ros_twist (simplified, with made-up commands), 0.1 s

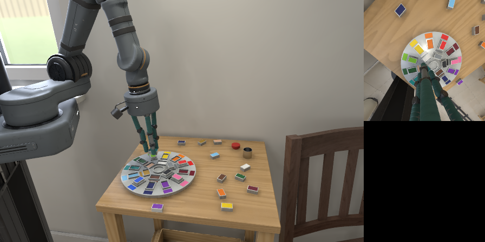R 382 -13 79, 9 -1 -100, 91 -41 8, 23. Base. Camera 307 -753 500, 22 89 -41, 97 -26 -4

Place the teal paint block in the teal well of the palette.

twist: {linear: {x: -0.157, y: -0.006, z: -0.051}, angular: {x: -0.02, y: 0.03, z: -0.08}}
gripper: {position: 0.020}
cmd_vel: {linear: {x: 0.000, y: 0.000}, angular: {z: 0.00}}
